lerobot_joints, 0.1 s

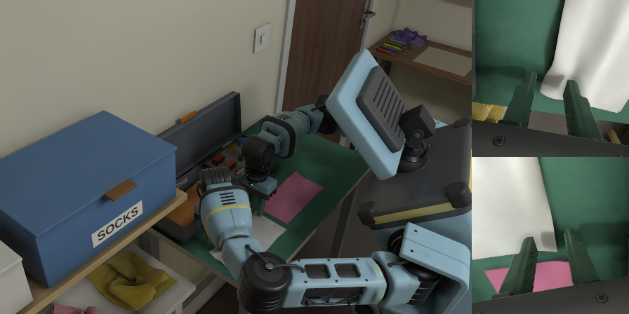R joints 136 3 -93 77 102 -90 -4, 527 52 27, -4 1 -100, 97 -22 -4, 30. L joints 133 40 -91 91 96 -96 -52, 570 227 27, -4 1 -100, -97 23 4, 30. Torso joints 245. Base. Camera 201 1046 966, 30 -75 -59, -91 -41 6
{"right_j1.pos": 135.7, "right_j2.pos": 2.6, "right_j3.pos": -92.8, "right_j4.pos": 76.7, "right_j5.pos": 101.7, "right_j6.pos": -89.7, "right_j7.pos": -3.5, "right_grip.pos": 27, "left_j1.pos": 133.4, "left_j2.pos": 40.3, "left_j3.pos": -90.5, "left_j4.pos": 91.5, "left_j5.pos": 96.4, "left_j6.pos": -95.7, "left_j7.pos": -52.0, "left_grip.pos": 27, "t1.pos": 244.7, "forward.pos": 0.0, "left.pos": 0.0, "turn_left.pos": 0.0}

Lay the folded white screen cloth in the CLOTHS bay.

{"right_j1.pos": 135.2, "right_j2.pos": 2.7, "right_j3.pos": -93.0, "right_j4.pos": 77.2, "right_j5.pos": 101.3, "right_j6.pos": -89.3, "right_j7.pos": -3.1, "right_grip.pos": 27, "left_j1.pos": 132.9, "left_j2.pos": 40.3, "left_j3.pos": -90.7, "left_j4.pos": 91.7, "left_j5.pos": 95.9, "left_j6.pos": -95.2, "left_j7.pos": -51.9, "left_grip.pos": 27, "t1.pos": 244.7, "forward.pos": 0.0, "left.pos": -0.1, "turn_left.pos": 0.0}
